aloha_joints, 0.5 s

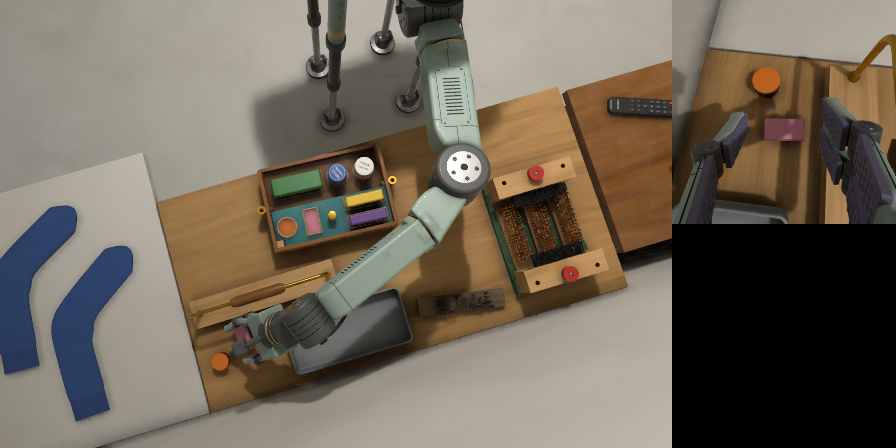R joints 9 99 88 63 72 60 17, 721 -569 896, 3 -61 -79, -100 -5 0, 60. Torso joints 571. Base. Camera 664 -353 1923, -10 4 -99, 34 94 0
[0.154, 1.734, 1.537, 1.095, 1.255, 1.042, 0.303, 0.50, 0.571, 0.000, 0.000, 0.000]

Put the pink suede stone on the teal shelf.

[0.223, 1.675, 1.599, 1.026, 1.290, 1.034, 0.318, 0.50, 0.571, 0.000, 0.000, 0.000]
